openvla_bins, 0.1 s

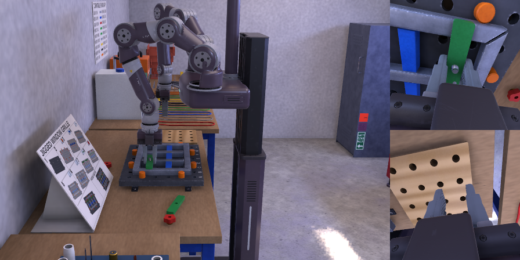R -155 -90 2228, -2 96 29, -4 -29 96, 35. L -179 119 1714, -3 96 29, -100 -1 -5, 26. Base. Camera 692, 2 -96 -29

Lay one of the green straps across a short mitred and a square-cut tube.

128 128 128 128 128 128 94 128 129 128 128 128 128 42 128 128 128
